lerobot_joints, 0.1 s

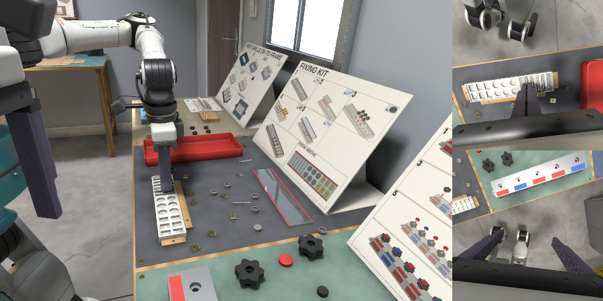R joints 111 43 -87 122 -67 97 -100, 341 -150 213, 0 0 -100, 0 -100 0, 128. L joints 94 66 -106 130 -96 80 -90, 340 260 28, 0 0 -100, -43 90 0, 2. Torso joints 294. Base. Camera 567 -304 412, -13 89 -44, 99 16 3
{"right_j1.pos": 111.5, "right_j2.pos": 43.4, "right_j3.pos": -86.5, "right_j4.pos": 121.5, "right_j5.pos": -67.0, "right_j6.pos": 96.9, "right_j7.pos": -99.9, "right_grip.pos": 100, "left_j1.pos": 94.1, "left_j2.pos": 65.7, "left_j3.pos": -105.9, "left_j4.pos": 129.6, "left_j5.pos": -96.5, "left_j6.pos": 79.7, "left_j7.pos": -90.3, "left_grip.pos": 2, "t1.pos": 294.2, "forward.pos": 0.0, "left.pos": 0.0, "turn_left.pos": 0.0}

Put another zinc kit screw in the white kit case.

{"right_j1.pos": 111.5, "right_j2.pos": 43.4, "right_j3.pos": -86.5, "right_j4.pos": 121.5, "right_j5.pos": -67.0, "right_j6.pos": 96.9, "right_j7.pos": -99.9, "right_grip.pos": 100, "left_j1.pos": 93.6, "left_j2.pos": 65.7, "left_j3.pos": -106.1, "left_j4.pos": 129.5, "left_j5.pos": -97.0, "left_j6.pos": 79.3, "left_j7.pos": -90.3, "left_grip.pos": 10, "t1.pos": 294.2, "forward.pos": -0.1, "left.pos": 0.0, "turn_left.pos": 0.0}
